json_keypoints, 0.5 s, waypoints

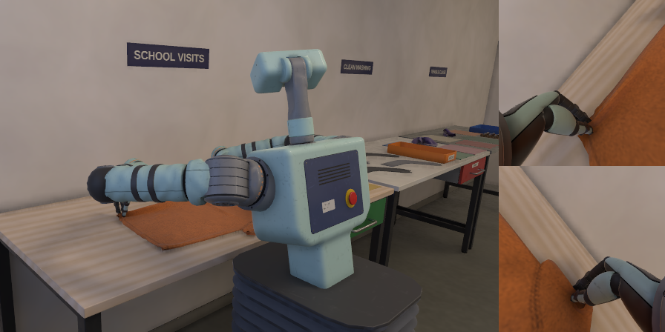R 735 -176 827, 19 4 -98, 96 19 19, 0, tips 11 31 106, 17 42 106, 4 44 106. L 679 169 823, 8 0 -100, -100 1 -8, 0, tips 12 -33 106, 18 -44 106, 4 -44 106. Base. Camera -557 851 1336, 67 -70 -24, -71 -70 5
{"right": {"points": [711.8, -180.9, 944.7, 725.0, -178.2, 825.1, 744.3, -174.4, 829.0], "thumb": [10.9, 31.2, 105.7], "index": [17.0, 42.4, 105.5], "middle": [4.3, 44.1, 106.1]}, "left": {"points": [669.1, 169.4, 942.6, 669.0, 169.4, 822.1, 688.9, 169.2, 823.8], "thumb": [11.9, -33.3, 106.0], "index": [17.7, -43.9, 105.9], "middle": [3.7, -44.1, 105.8]}, "base": [0.0, 0.0, 0.000]}

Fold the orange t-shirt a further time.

{"right": {"points": [712.6, -180.5, 944.1, 725.9, -177.8, 824.5, 745.1, -174.0, 828.4], "thumb": [14.6, 54.1, 96.8], "index": [16.3, 28.9, 100.1], "middle": [3.8, 36.9, 102.6]}, "left": {"points": [683.3, 169.4, 939.9, 660.0, 169.5, 819.0, 714.4, 168.9, 820.8], "thumb": [12.8, -15.7, 103.5], "index": [17.8, -63.3, 103.5], "middle": [3.7, -62.1, 104.4]}, "base": [0.1, -0.2, 0.001]}
